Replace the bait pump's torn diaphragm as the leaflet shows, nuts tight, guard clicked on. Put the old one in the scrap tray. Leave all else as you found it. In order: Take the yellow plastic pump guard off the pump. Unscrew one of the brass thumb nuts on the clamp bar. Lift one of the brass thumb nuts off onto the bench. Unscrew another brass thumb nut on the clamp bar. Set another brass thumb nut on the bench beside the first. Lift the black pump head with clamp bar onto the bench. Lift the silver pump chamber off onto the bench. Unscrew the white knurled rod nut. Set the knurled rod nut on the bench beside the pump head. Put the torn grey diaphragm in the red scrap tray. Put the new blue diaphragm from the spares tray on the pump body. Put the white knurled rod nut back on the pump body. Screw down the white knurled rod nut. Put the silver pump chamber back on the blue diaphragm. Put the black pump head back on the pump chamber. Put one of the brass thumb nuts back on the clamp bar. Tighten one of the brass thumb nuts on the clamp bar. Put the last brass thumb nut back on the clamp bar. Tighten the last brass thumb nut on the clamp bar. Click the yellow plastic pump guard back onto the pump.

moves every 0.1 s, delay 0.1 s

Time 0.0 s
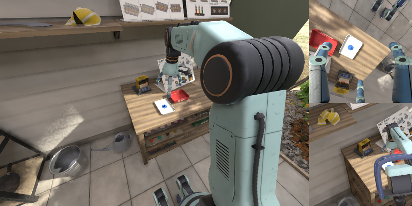C543 R522588378500600500409500459142t500418647i571541647m429541647e538522291 E476543

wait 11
R500501500e500497500
Re500493500
Re500490501
Re500488501
Re500485501
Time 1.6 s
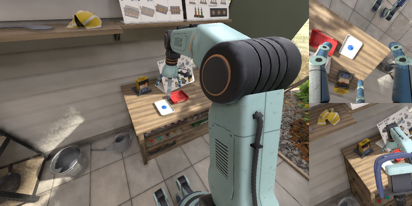C543 R522592378500600500409500459142t500418647i571541647m429541647e538523292 E476543

R500501500e500483502
Re500482502
Re500482503
Re499482503
Re499481503
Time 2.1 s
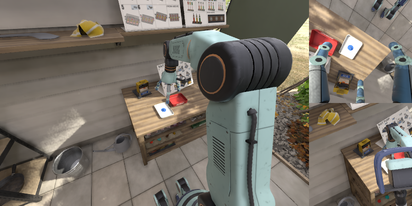C543 R521602379500600500409500459142t500418647i571541647m429541647e537524294 E476543

Re499481504
R500500500e499483504
Re499484504
R500500500e499487503
R500499500e499490503
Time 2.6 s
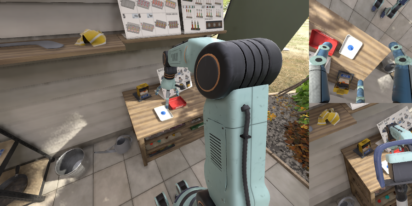C543 R521612380500600500409500459142t500418647i571541647m429541647e537525297 E476543

R500499500e500493502
hold
hold
hold
R500499500
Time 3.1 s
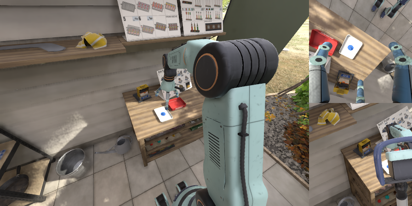C543 R521614380500600500409500459142t500418647i571541647m429541647e537524298 E476543

hold
Rt500501500i499500500m501500500
R497502504t500512500i490494500m510494500
R493506511
R491509516t500511499i491495499m509495499
R489510518t500507499i491495499m509495499
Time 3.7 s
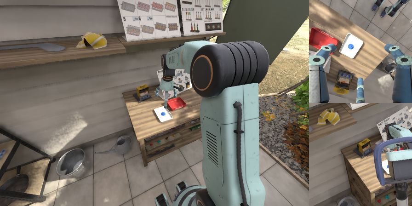C543 R519616383500600500409500459125t500429647i561535647m439535647e536526300 E476543

R489510518t500506500i490495500m510495500
R489510518t500505500i490494500m510494500
R489510518t500506500i489494500m511494500
R489511519t500507500i490494500m510494500
R489511518t500508500i490494500m510494500
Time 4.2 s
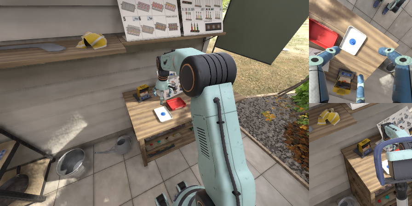C543 R513622393500600500409500459098t500439646i547528647m453528647e533534310 E476543

R489511518t500508500i490494496m510494496
R489510518t500508500i490494493m510494493
R489510518t500509500i489494488m511494488
R490510517t500510499i489494489m511494489
R491509515t500512494i490494493m510494493
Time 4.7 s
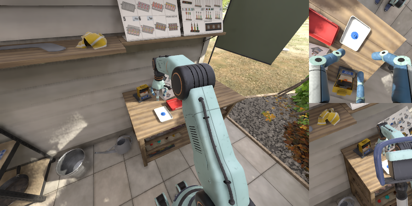C543 R507627402500600500409500459063t500452646i531518637m469518637e529544319 E476543

R493506510t500512490i492495497m508495497
Rt500512488i496497499m504497499
Rt500511492i497498500m503498500
Rt500509496
Rt500506498
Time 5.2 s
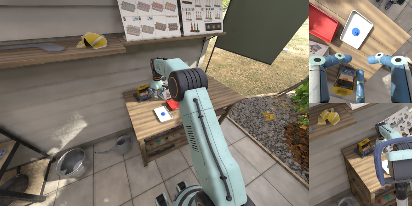C543 R505629406500600500409500459037t500470634i522512633m478512633e528549323 E476543

R501500501t500496502i496498498m504498498
Rt500504498i486492491m514492491
R501500500t500503499i501500500m499500500 B500500501
R501500500i504502502m496502502 B500499502
R502500501500501500500 B500499503
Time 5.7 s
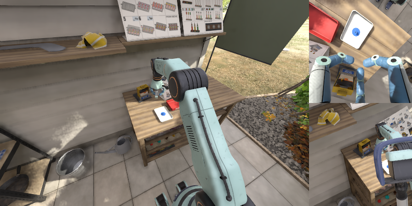C543 R505630406500600500409500459023t500476632i515509630m485509630e528549323 E476543

R504500501 B500499504
R504500501500501500500 B500499504
R503499501500501500500 B500499504
R504500501500501500500 B500499505
R506500501500501500500 B500499506
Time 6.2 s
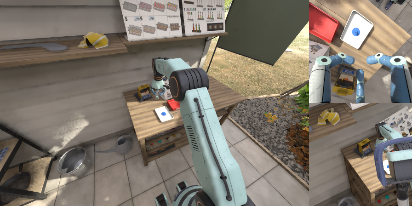C543 R507629406500600500408500461031t500476632i521512632m479512632e528549323 E476543

R506500501500501500500 B500499507
R506500501500502500500 B501498507
R506500501 B501498507
R507500501500502500500 B500498508
R508500501500502500500 B500498509
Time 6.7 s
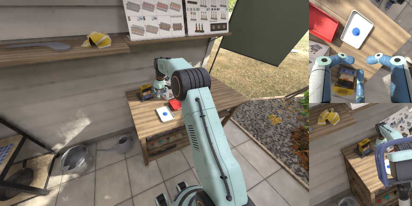C543 R510630407500600500407500463032t500476632i521512632m479512632e530549323 E476543

R508499500500502500500 B500498510
R509500501500502500500 B500498510
R509500501500502500500 B500497510
R510500501500502500500 B501497511
R511500501500502500500 B501497512
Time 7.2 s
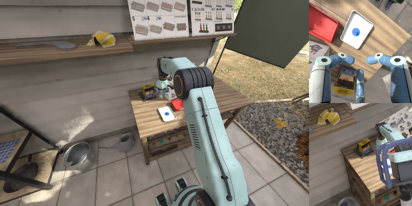C543 R515629407500600501406500467032t500476632i521512632m479512632e532548323 E476543

R510500502500502500500 B500497513
R511500501500503500500 B500497513
R513500500500503500500 B500497514
R512500501500503499500 B501497514
R512500501500503499500 B501497515
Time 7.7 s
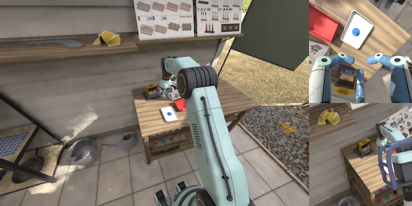C543 R521629408500600501404500472032t500476632i521512632m479512632e535548323 E476543

R513501501500503500500 B500497515
R514500500500503500500 B500496515
R515500500500503500500 B500496516
R515500501500504500500 B501496517
R515500500500504500500 B501496518
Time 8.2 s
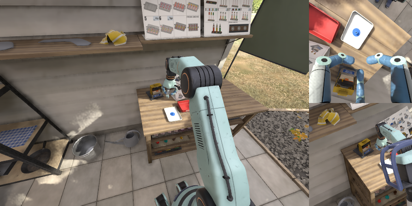C543 R529630408500600501403500478032t500476632i521512632m479512632e538547323 E476543

R515500500500503500500 B501496518
R516500499500503500500 B500496518
R516500499500504500500 B500495519
R516499499500504500500 B501495519
R517500499500504500500 B501495520
